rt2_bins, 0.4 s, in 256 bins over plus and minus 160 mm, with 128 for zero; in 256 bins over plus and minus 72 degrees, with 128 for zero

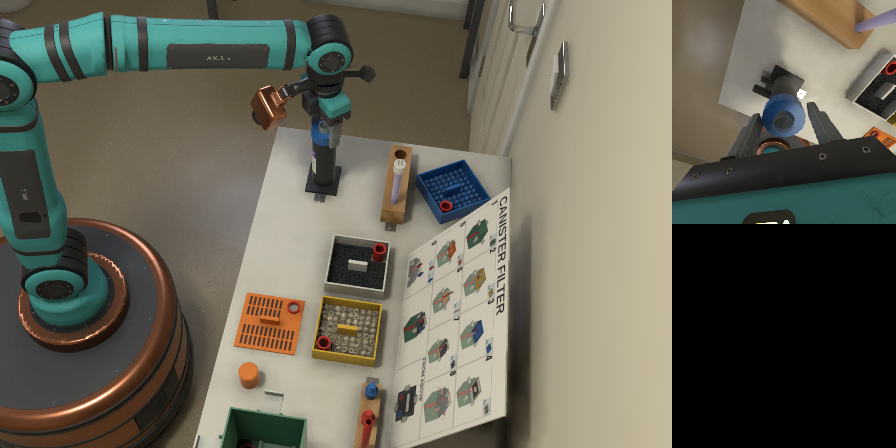R 680 -25 164, 0 0 -100, 31 -95 0, 62. Camera 424 -1009 1294, 16 55 -82, 97 -24 3

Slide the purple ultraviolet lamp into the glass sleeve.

0 139 117 158 128 128 131 110
